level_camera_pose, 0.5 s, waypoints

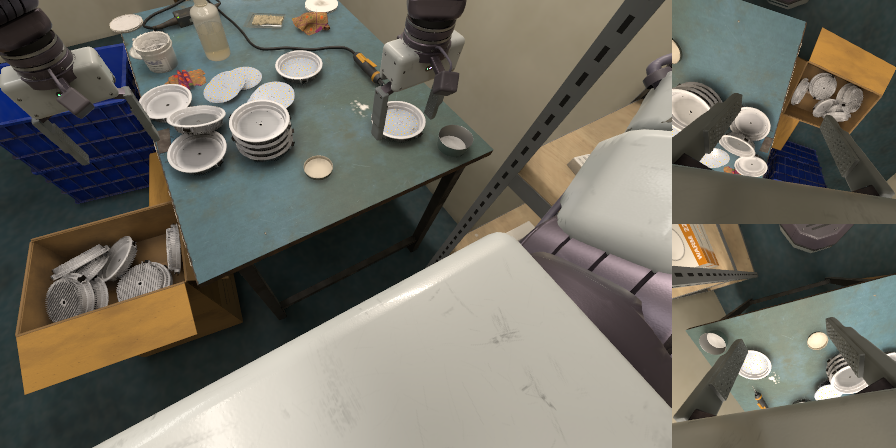R 123 370 417, 0 100 0, -89 0 -46, 104. L -368 369 360, 0 100 0, -89 0 -46, 104. Camera 672, 0 87 49, 100 0 0
R531592354500600500411500454104 L408592340500600500411500454104

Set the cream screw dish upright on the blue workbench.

R531621354500600500411500454104 L408620340
